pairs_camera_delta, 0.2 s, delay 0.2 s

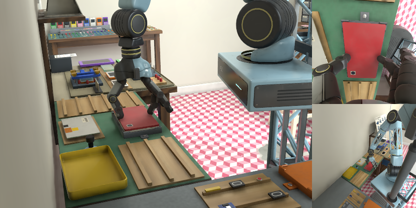R -67 21 1143, 5 94 34, 95 -14 26, 77, tips 0 -51 175, 30 106 171, 0 49 178, -30 106 171. Base. Camera 442, -4 -94 -33

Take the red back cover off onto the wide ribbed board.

position x=+0 y=-6 z=-2 rotation rx=+0.1 ry=+0.1 rz=-0.2 grip=-15 thumb thumb_x=+0 thumb_y=+40 thumb_z=-10 index index_x=+0 index_y=-6 index_z=+3 middle middle_x=+0 middle_y=-56 middle_z=-21 ring ring_x=+0 ring_y=-6 ring_z=+3 | base forward=+0 left=+0 turn_left=+0.0
